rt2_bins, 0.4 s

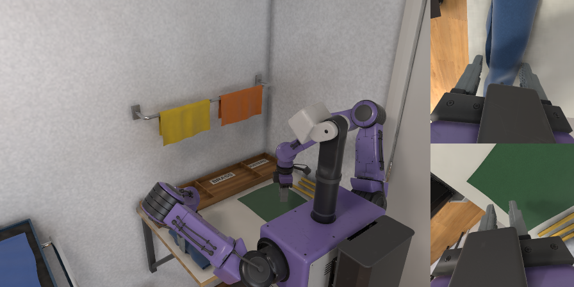R 424 -230 111, 0 0 -100, 82 -57 0, 24. L 497 181 29, 0 0 -100, 0 -100 0, 65. Base. Camera -457 699 1001, 74 -50 -45, -57 -82 -3

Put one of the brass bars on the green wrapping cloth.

0 128 128 128 128 128 128 189 127 128 148 128 128 124 80 128 128 128
